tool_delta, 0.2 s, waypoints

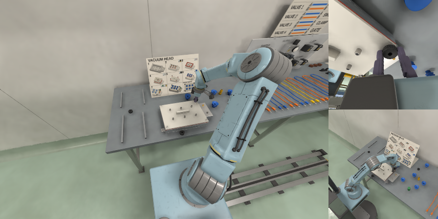R 226 544 570, 0 100 0, 46 0 89, 29. Base. Camera 625, 0 75 66, 100 0 0

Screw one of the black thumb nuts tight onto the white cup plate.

R507501501500500553492 B500500500
